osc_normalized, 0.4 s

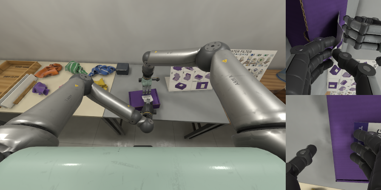R 615 -18 927, 10 6 -99, -98 -15 -10, 59, tips 0 -39 145, 23 42 147, 0 38 146, -23 37 146. L 473 -40 940, 87 -9 -49, 50 2 87, 0, tips 0 7 145, 23 -5 146, 0 -8 147, -23 -6 145. Base. Head 0 56. Camera 128 1 1552, 56 0 -83, 0 -100 0

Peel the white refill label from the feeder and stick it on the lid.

[-0.059, -0.012, 0.141, 0.000, 0.000, 0.000, 0.06, 0.000, 0.000, 0.000, 0.000, -0.032, -0.004, 0.000, 0.000, 0.000, 0.000, 0.000, 0.000, 0.125, 0.019, -0.010, 0.000, -0.047, 0.000, 1.00, 0.000, 0.007, 0.005, 0.000, -0.006, 0.002, 0.000, 0.000, 0.000, 0.000, 0.000, 0.000, 0.000, 0.000, 0.000, 0.000, 0.000]
